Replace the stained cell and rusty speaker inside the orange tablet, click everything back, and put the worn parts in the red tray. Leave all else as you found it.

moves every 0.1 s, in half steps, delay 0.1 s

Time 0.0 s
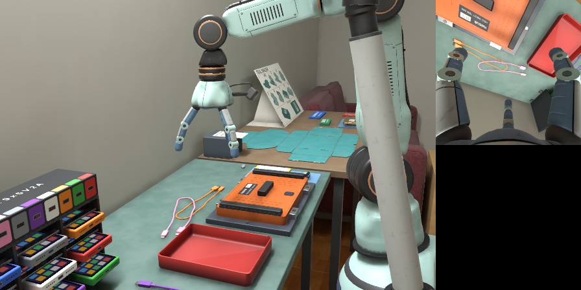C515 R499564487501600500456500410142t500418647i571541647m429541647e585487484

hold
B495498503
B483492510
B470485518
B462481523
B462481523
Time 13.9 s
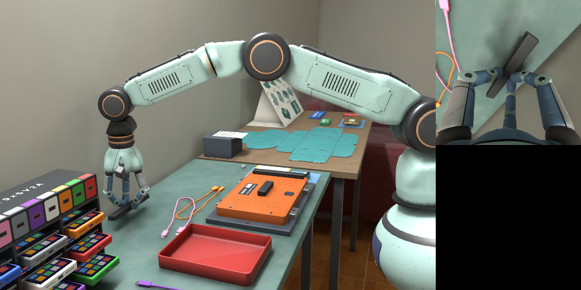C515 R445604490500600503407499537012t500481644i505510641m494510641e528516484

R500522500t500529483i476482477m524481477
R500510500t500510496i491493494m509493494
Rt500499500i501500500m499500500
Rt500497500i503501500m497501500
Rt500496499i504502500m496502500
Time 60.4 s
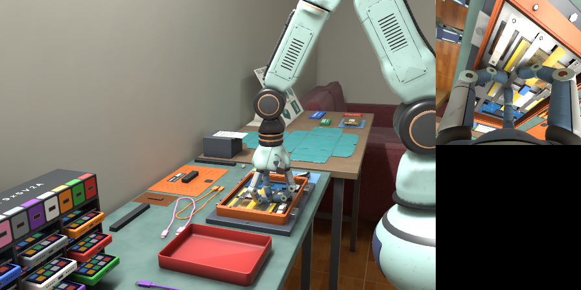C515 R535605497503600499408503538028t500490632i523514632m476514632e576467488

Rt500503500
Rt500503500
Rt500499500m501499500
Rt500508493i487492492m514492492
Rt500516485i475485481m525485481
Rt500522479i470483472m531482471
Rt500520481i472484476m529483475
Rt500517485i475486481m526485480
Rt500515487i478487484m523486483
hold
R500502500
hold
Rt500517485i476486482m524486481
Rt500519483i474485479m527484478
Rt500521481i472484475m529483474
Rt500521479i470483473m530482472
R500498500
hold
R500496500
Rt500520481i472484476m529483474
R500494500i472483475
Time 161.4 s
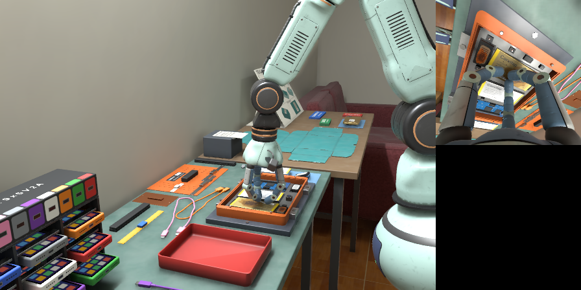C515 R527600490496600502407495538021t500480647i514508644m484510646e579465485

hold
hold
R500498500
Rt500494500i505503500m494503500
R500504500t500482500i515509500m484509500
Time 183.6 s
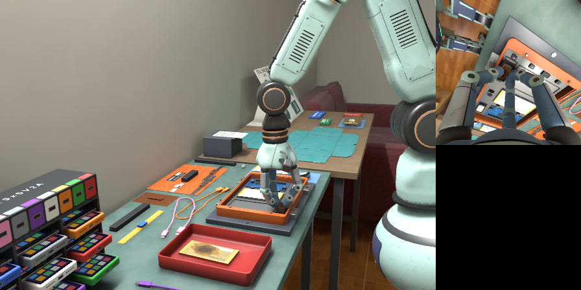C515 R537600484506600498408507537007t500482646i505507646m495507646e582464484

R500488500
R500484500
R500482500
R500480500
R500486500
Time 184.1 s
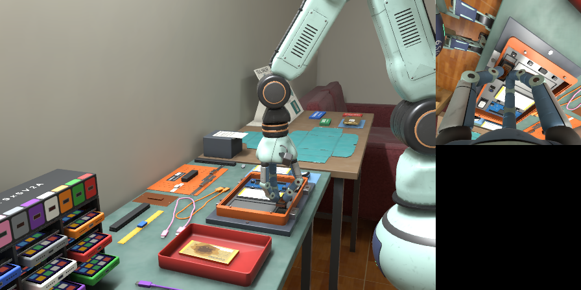C515 R537595484506600498408507537007t500482646i505507646m495507646e586463483

hold
hold
R498484497
R492470488t500528483i470478469m530478470
R478470461t500525486i473480474m527480475
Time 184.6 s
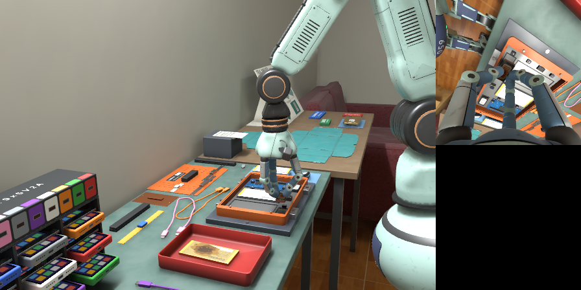C515 R536591483506600498408507537007t500482646i505507646m495507646e589462483

R464480433502500499500t500523487i475481477m525481477
R452490412t500521488i476482479m523483479
R447496405t500520489i478483481m522483481
R445500402501502502500t500520490i479484482m521484483
R445500402501502502500t500520490i479485483m520485483
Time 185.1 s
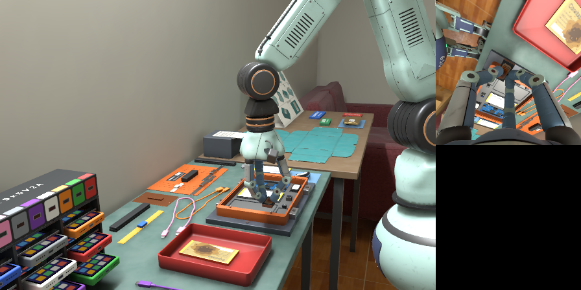C515 R524588461506600500408506538007t500481646i505506646m495506646e580465478

R448500402500500500500t500519490i480485483m520485484
R448504407500500500500i480486484m519486484
R456514421t500519491m519486485
R468526442500500500500i481486485
R480532468
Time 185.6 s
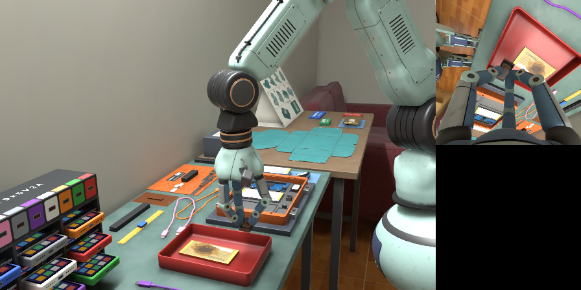C515 R512591438507600502408506538007t500481647i505506646m495506646e566472468

R491532487
R499520498
R500508500
hold
hold
R501510502
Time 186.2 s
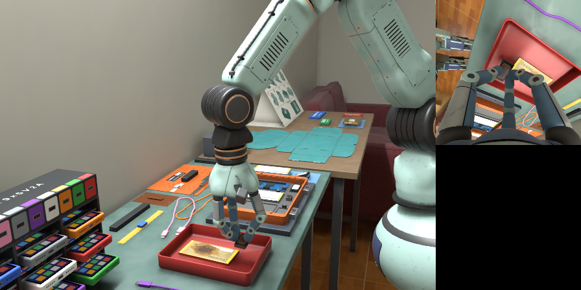C515 R511596437507600501408506538007t500480647i505505646m495505646e563474466

R499522503501500502500
R497534502
R496538501
R497532502
R498522501
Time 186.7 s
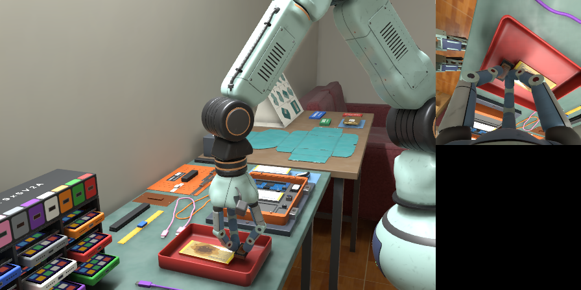C515 R510604437506600502408505538007t500480647i505505646m495505646e558477464

R500516500
R500512500t500519491m518487486
Rt500514493i488491490m511491491
Rt500507497i502499498m498499498
R500504500t500501499i511504501m489504501
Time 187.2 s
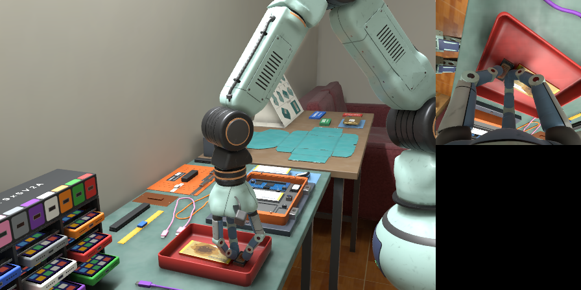C515 R510606437506600502408505538007t500480647i505505645m495505645e557478464

Rt500500499i512505502m489505502
Rt500499500i512504502m489504502
Ri511504502m491504502
R500500500i510504503m491504502
R500486500i509504503
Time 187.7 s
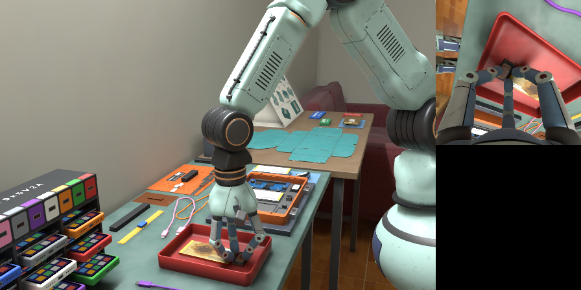C515 R510606437506600502408505538021t500480646i515508645m484509645e557478464

R500468500i507504503m494503502
R503442505500502500500i500501500m501500500
R507428514499506498500t500497500i499500499m500500499
R519442538499518498500m501500499
R530468565499530498500i499500500
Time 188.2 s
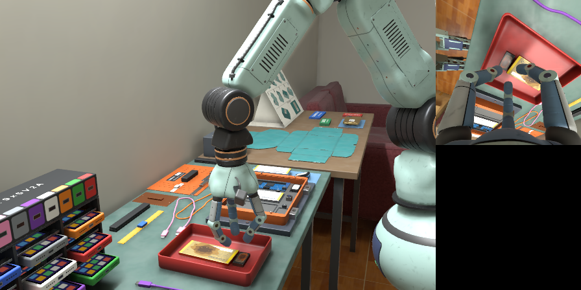C515 R512592441506600501410505544031t500478647i521512647m480512646e566472469

R536488577499534496500
R538496581499536496500
R538500581499538496500
R535500580501536494500
R535500580501536494500
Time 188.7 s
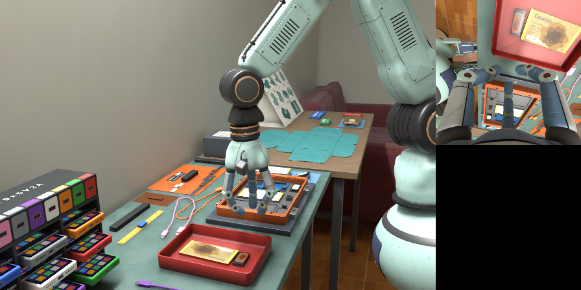C515 R522591463509600497430509571031t500477647i520512647m480512646e576466478

R537500579501536494500
R538502581501536494500
R538502581501536494500
R535500580503536493500
R535500580503536493500
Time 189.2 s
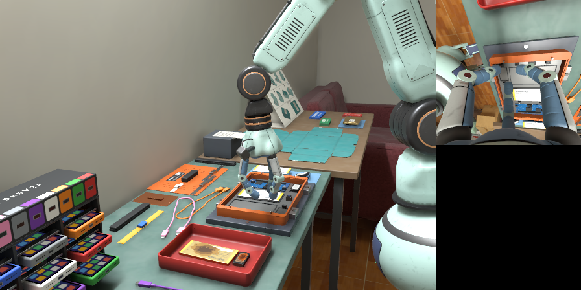C515 R532591484513599493459512591031t500477647i520512647m480512646e583464484

R535500580503536493500
R538500581503536493500
R537500579503536493500
R538500581502536492500
R535500580503534491500
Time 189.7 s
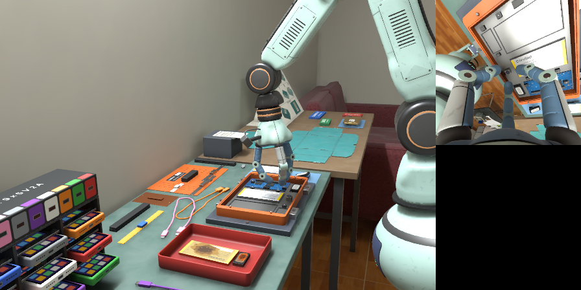C515 R541591504515598489490512599031t500477647i520512647m480512646e585464488

R535500580504534492500
R537500582504536492500
R537500582503536491500
R537500582505536489500
R535502580505534489500
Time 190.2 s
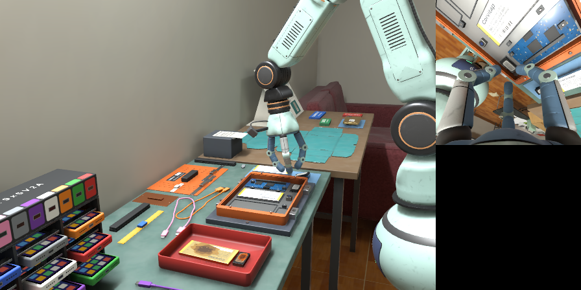C515 R551590525518597485524510597031t500477647i520512647m480512646e583466495

R537502579505534489500
R537502579505534489500
R537502579506534491500
R535508576506532491500
R525526558504524492500
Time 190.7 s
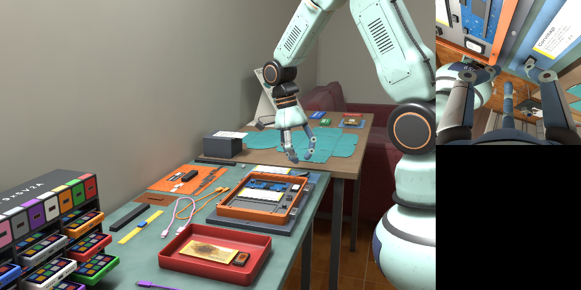C515 R561591547521596482555504584031t500477647i520512647m480512646e581470507

R515540536504516495500
R507544517502508496500
R503536505
R500522500
hold
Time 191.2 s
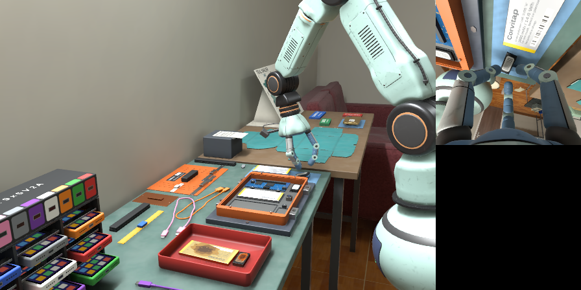C515 R565601554523595481563500577031t500477647i520512647m480512646e577475515

R500500500
hold
hold
R498504501499496498500
R498510501496490498500
R497514502495484496500
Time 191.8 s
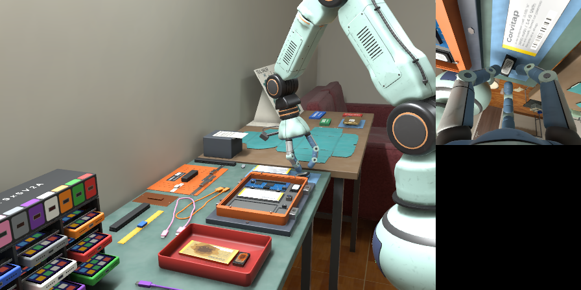C515 R564602554525595481559501581031t500477647i520512647m480512646e577476516

R498516501495482496500
R497516499496488498500
R499514498
R500508500
Ri501500500
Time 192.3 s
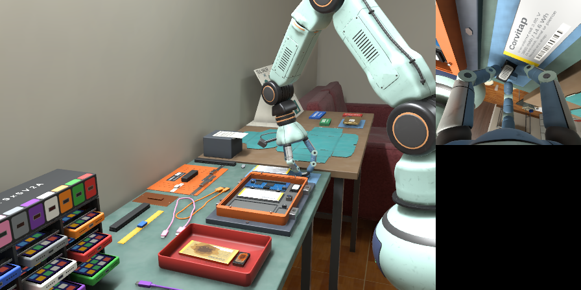C515 R564605554528594481553502585031t500477647i519512647m480512646e574479518

hold
Rt500505500i496497500m504498500
hold
R501500502t500500499i496497500m504497500
R501500502t500499499i495496499m504497500
Ri494496499m505496499
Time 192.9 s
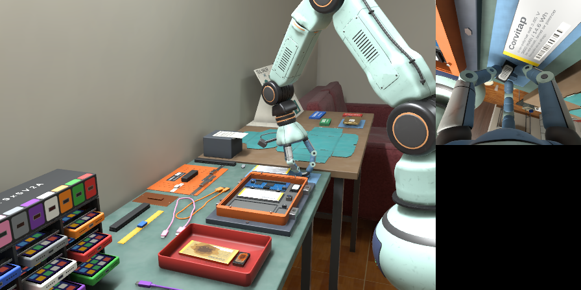C515 R564605554528594481553502585026t500477647i516510647m483511647e574479518

Rm505496500
Ri495496500m505496500
Rt500501500i495496499m505497500
Ri494495499m506496499
Ri493495499m506496499
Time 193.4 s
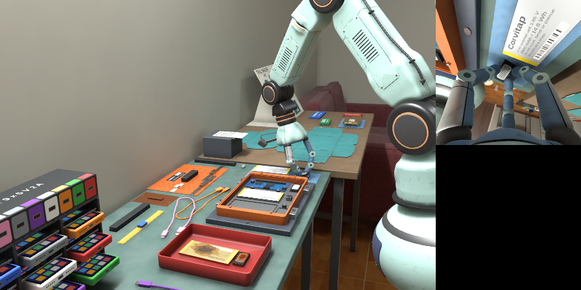C515 R564605554528594481553502585019t500475647i511508648m489507648e574479518

Rm506495499
Ri493494498m506495499
Rt500503499i495496497m503497498
Rt500508497i491493494m508494494
hold
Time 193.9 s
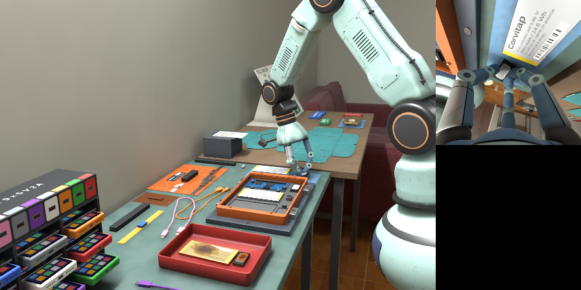C515 R564605554528594481553502585009t500477646i506504646m493503646e574479518

Rt500507497i492495495m508496495
R501500502t500508497i491495495m509496495
Ri490494494m510495494
R501500502t500509497i489494494m511495494
R502500503t500510496i488493493m512494493
